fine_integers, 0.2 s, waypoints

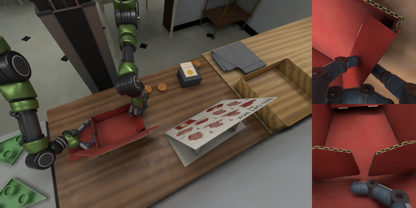R 407 -111 15, 8 81 -58, 100 -7 5, 126, tips 0 -102 128, 12 104 128, -12 -12 129. L 410 119 67, 23 -25 -94, -28 91 -31, 0, tips 0 18 146, 12 -15 148, -12 22 97. Base. Camera 700 57 736, -41 23 -88, 43 90 3
40737,-11114,1483,-17023,-16335,-9331,12610,0,-10220,12805,1152,10370,12780,-1152,-1152,12854,40982,11918,6706,-4748,28789,-4215,0,0,1806,14600,1151,-1463,14760,-1151,2152,9737,0,0,0

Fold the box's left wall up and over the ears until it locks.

40568,-10922,1048,-16963,-16464,-9247,12610,0,-10294,12727,1152,10350,12797,-1151,-48,13757,40989,11765,6729,-4780,28784,-4393,0,0,5,14300,1152,437,13960,-1151,2147,9789,-29,-40,0
